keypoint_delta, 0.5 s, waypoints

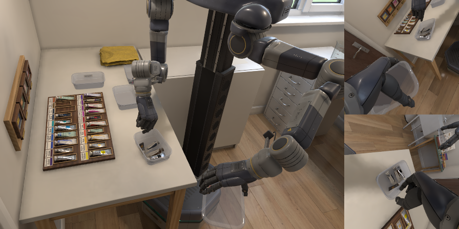R -58 716 791, -37 93 -7, 68 22 -70, 10, tips 15 29 124, 15 65 126, 7 43 74, -10 40 66, -21 39 59. L 214 651 473, 0 100 0, 98 0 -21, 96, tips 16 17 121, 22 -113 120, 4 -108 124, -12 -110 120, -28 -104 103. Base. Camera 804, 6 63 78, 100 -9 0

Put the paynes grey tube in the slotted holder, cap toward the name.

R545515477495497497504500493t500500500i500500500m500500499r500500500l500500500 L500500500t495468503i500532507m500512501r501514503l500502501 B500500500
